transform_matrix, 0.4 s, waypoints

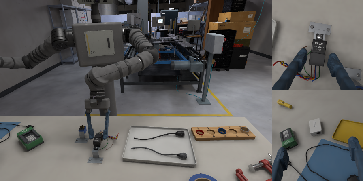R 332 -649 216, 80 25 -55, 25 -97 -8, 124. L 627 -94 63, 35 -13 -93, -35 -94 0, 44. Camera 1186 -73 520, -87 25 -42, 29 96 -4
right matrix: 0.548 0.249 0.799 0.332 0.075 -0.966 0.249 -0.649 0.833 -0.076 -0.548 0.216; gripper: 0.124
left matrix: 0.871 -0.349 0.345 0.627 -0.325 -0.937 -0.126 -0.094 0.367 -0.002 -0.930 0.063; gripper: 0.044

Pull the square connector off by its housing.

right matrix: 0.548 0.249 0.799 0.332 0.075 -0.965 0.249 -0.649 0.833 -0.077 -0.548 0.216
left matrix: 0.868 -0.348 0.355 0.629 -0.321 -0.938 -0.134 -0.095 0.379 0.002 -0.925 0.059; gripper: 0.004
